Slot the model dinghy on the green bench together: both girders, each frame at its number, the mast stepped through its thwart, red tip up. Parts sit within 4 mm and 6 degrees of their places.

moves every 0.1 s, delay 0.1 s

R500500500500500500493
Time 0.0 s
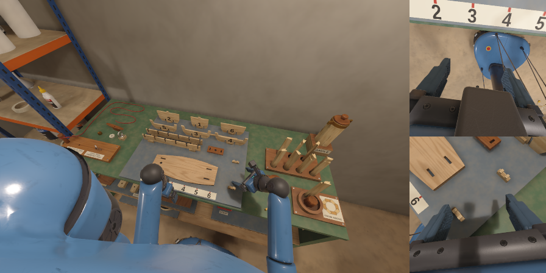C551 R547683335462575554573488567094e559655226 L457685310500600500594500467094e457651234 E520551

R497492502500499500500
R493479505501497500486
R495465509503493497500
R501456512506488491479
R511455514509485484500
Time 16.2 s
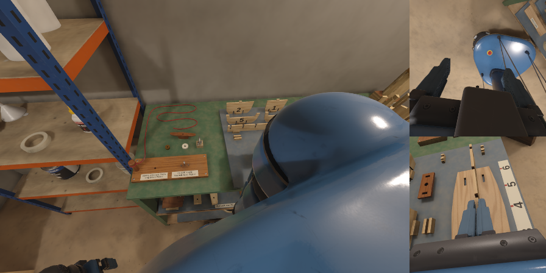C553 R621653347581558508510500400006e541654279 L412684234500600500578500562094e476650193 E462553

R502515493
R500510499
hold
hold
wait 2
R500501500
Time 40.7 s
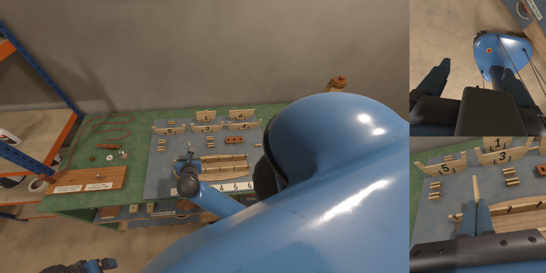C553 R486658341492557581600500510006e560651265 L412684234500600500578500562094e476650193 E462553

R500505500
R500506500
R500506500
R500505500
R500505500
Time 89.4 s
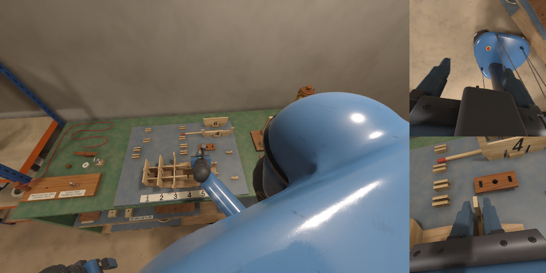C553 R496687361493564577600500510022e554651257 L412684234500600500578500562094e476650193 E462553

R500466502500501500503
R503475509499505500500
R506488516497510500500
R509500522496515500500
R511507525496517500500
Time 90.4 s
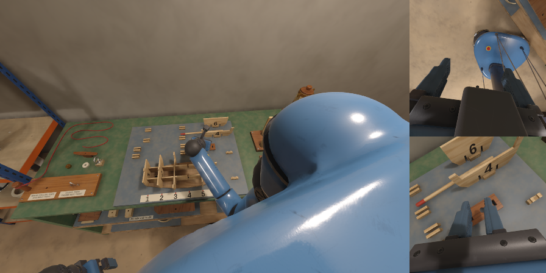C553 R505680379525571566594499466025e537654275 L412684234500600500578500562094e476650193 E462553

R515506520499519499500
R515505519499518499500
R516504519499518499500
R517502518500518499500
R517501517500518499500
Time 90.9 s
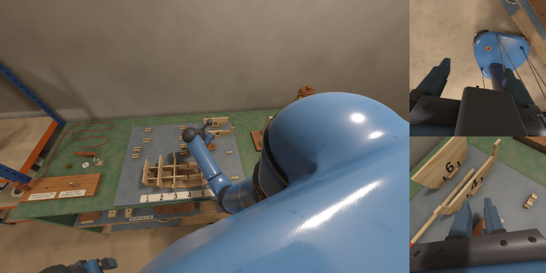C553 R513683390547572552577496436025e528652290 L412684234500600500578500562094e476650193 E462553

R517500515501518498500
R518498515501518497500
R518497514502518497500
R519496513502518497500
R519495512502518496500
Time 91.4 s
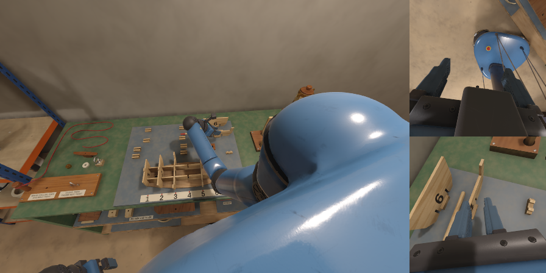C553 R523683398565568534550495414025e522646306 L412684234500600500578500562094e476650193 E462553

R520493512503518495500
R519493510504517495500
R520493509504516495500
R518497507503515495500
R515502505503512496500
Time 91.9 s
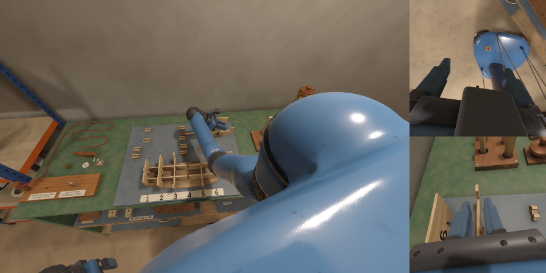C553 R534679404579560514519498402025e518638321 L412684234500600500578500562094e476650193 E462553

R509503503502507497500
hold
hold
R500499499
hold
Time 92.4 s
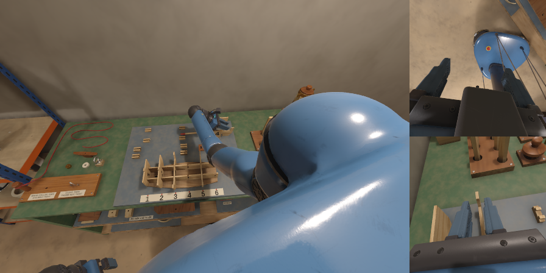C553 R537680405582557508510500401025e518634327 L412684234500600500578500562094e476650193 E462553

R501500500
R506505501
R512511501
R516516501
R516518501500500501500
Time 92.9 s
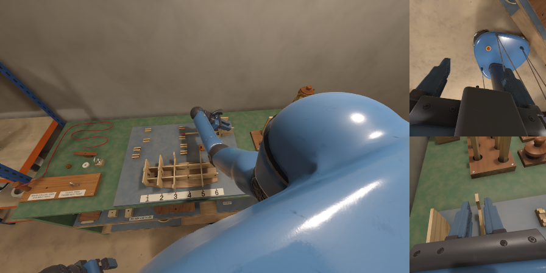C553 R541683406582557508510500401025e519634327 L412684234500600500578500562094e476650193 E462553

R511518501
R504517500
R500510500
R499503500
hold
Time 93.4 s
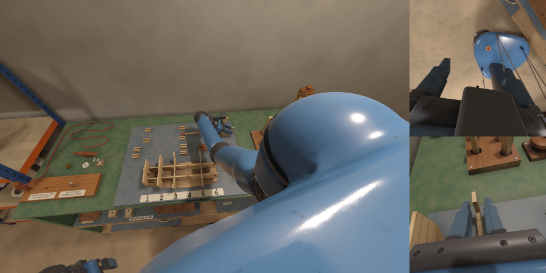C553 R544691406581558508510500400025e520633329 L412684234500600500578500562094e476650193 E462553

R500500500500500500475
hold
hold
hold
hold
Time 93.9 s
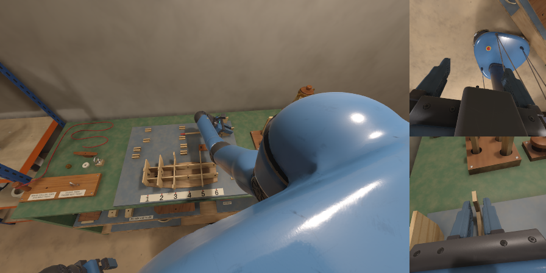C553 R544691406581558508510500400014e520633329 L411684234500600500578500562094e476650193 E462553

hold
hold
hold
R500488500
R499478500
R492479499500496501500
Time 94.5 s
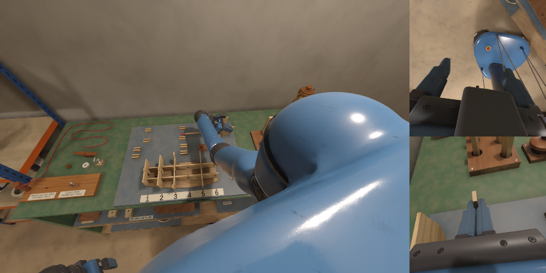C553 R544688406581558508510500401006e521634328 L412684233500600500578500562094e476650193 E462553

R483485498499492502500
R473491497499487503500
R467496495498484503500
R466499492498482503500
R466499491499482503500
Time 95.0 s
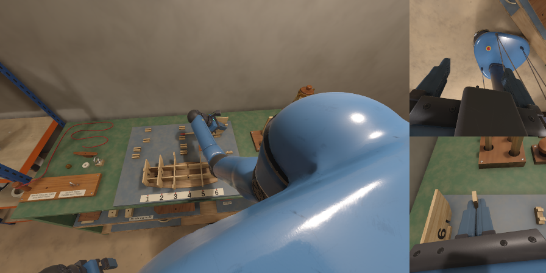C553 R531682404575562524531498405006e520640319 L412684234500600500578500562094e476650193 E462553

R467498490499482503500
R468498488499482502500
R469497486499482502500
R470496485500482501500
R471496484500482501500
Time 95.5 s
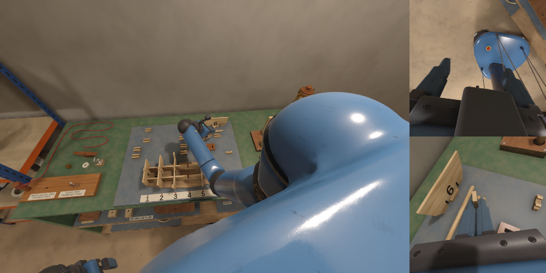C553 R514681398560565546562499421006e520647304 L412684234500600500578500562094e476650193 E462553

R472495483500482501500
R473494482500482501500
R474493480501482500500
R475492479501482500500
R476491478501482500500
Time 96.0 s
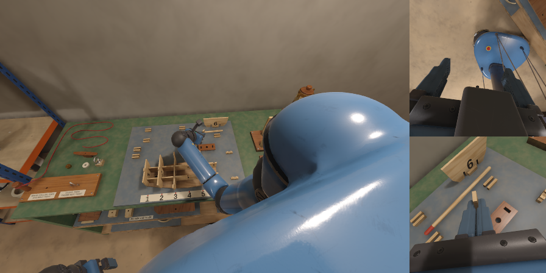C553 R498678387540565564585500447006e525651290 L412684234500600500578500562094e476650193 E462553

R477491477502482500500
R478491476502482500500
R479490476502482500500
R481489475503482500500
R482490473503482499500
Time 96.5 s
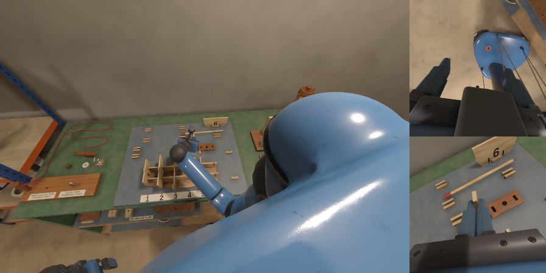C553 R486673374516563576598501479006e534654278 L412684234500600500578500562094e476650193 E462553

R483492473503483499500
R486497475503484500500
R489504478503486500500
R494512486502491500500
R498516494
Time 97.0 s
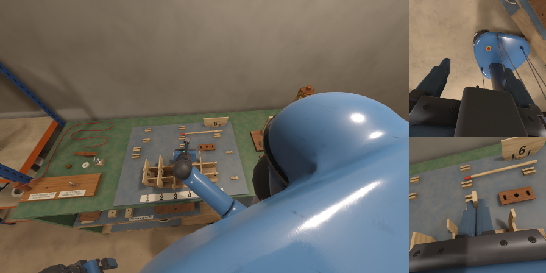C553 R479671360493558581600500508006e546653269 L412684234500600500578500562094e476650193 E462553

R500512498
hold
hold
hold
R500500500
R500501500500499500500
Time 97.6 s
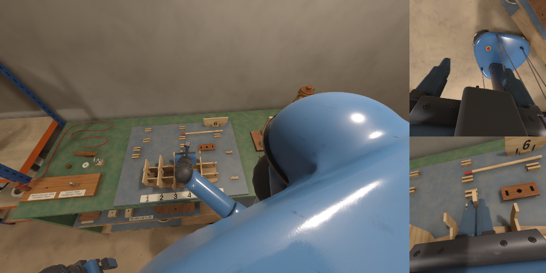C553 R479675359492558581600500510006e549653267 L412684234500600500578500562094e476650193 E462553

R500502500
R500504500
R500505500
R500506500
R500506500
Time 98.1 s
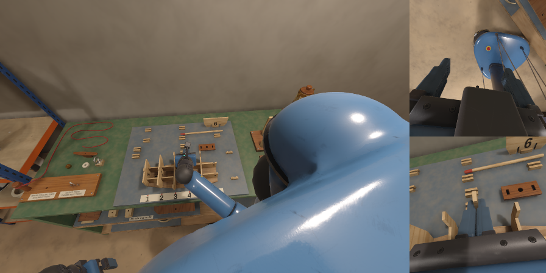C553 R478677360491558581599500510006e549653267 L412684234500600500578500562094e476650193 E462553

R500505500
R500505500
R500505500
R500505500
R500506499
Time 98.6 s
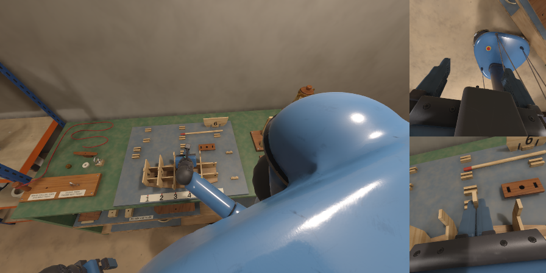C553 R478680360491558581599500510006e549653267 L412684234500600500578500562094e476650193 E462553

R500506499
R500505500
R500505500
R500505500
R500506500
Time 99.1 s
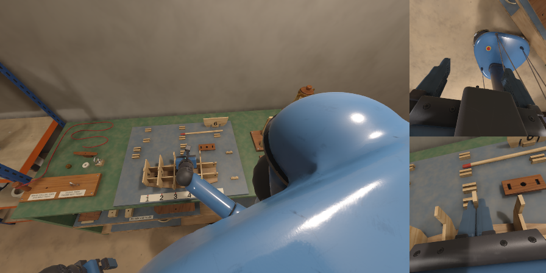C553 R478684360491558581599500510006e549653266 L412684234500600500578500562094e476650193 E462553

R500506500
R500505500
R500505500
R500505500
R501505500
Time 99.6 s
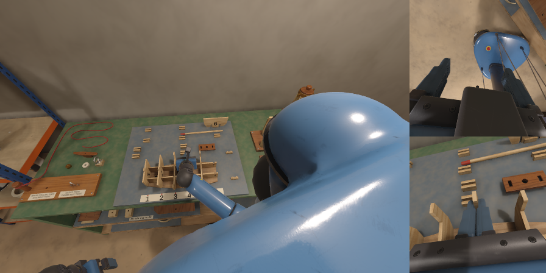C553 R478687360491558581599500510006e549653266 L411684234500600500578500562094e476650193 E462553

R500506500
R500506500
hold
hold
R500501500500500499516
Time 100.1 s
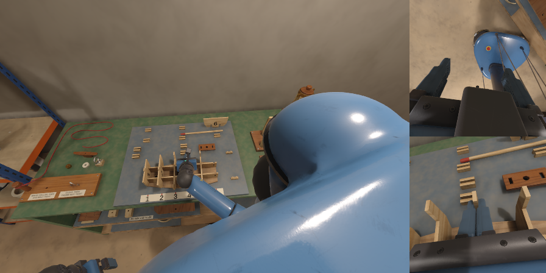C553 R478689360491557581599500510006e549653266 L412684234500600500578500562094e476650193 E462553

hold
hold
hold
hold
hold
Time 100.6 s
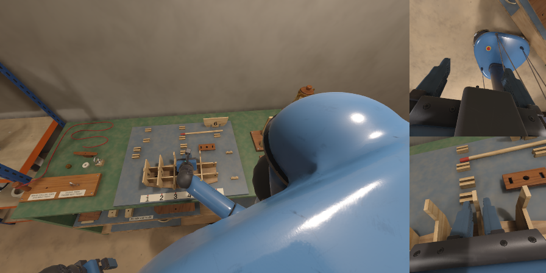C553 R478689359492558581599499510022e549653266 L412684234500600500578500562094e476650193 E462553

R500498500
R500487500
R500475500
R500469500
R500470503500501500503
R501480512499506500500
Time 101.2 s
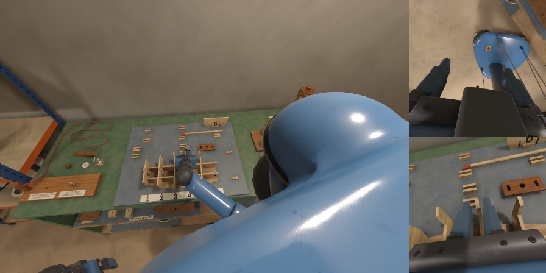C553 R478680360492558581599499510022e549653267 L412684234500600500578500562094e476650193 E462553

R502492523498512500500
R503500532497515500500
R505504536497517500500
R507503536497518500500
R509501535498519500500
